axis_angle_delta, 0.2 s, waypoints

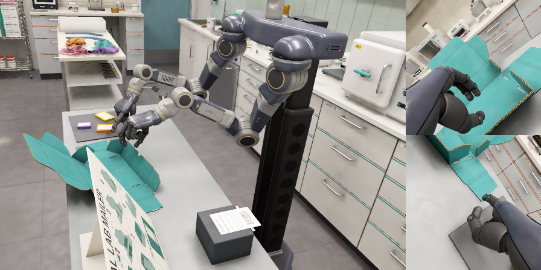R 519 -230 890, -4 -3 -100, 84 55 -5, 0, tips 38 83 86, 26 140 101, 5 40 64, -9 37 59, -21 38 54. L 551 48 960, 34 3 -94, -94 -3 -34, 26, tips 15 -26 124, 24 -67 126, 6 -67 125, -10 -40 66, -22 -39 60. Base. Camera 692 1060 1519, -33 -83 -46, -94 34 7

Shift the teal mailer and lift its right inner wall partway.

right position: 0.0 0.0 0.0; thumb: 0.0 0.0 0.1; index: 0.0 0.0 0.0; middle: 0.0 0.0 0.0; ring: 0.0 0.0 0.0; little: 0.0 0.0 0.0
left position: -1.8 -1.5 -1.2; rotation: 0.07 -0.58 0.81 9.2; gripper: 2.6; thumb: 0.0 0.0 0.1; index: 0.0 0.0 0.0; middle: 0.0 0.0 0.0; ring: 0.0 0.0 0.0; little: 0.0 0.0 0.0
base: 0.0 0.0 0.0
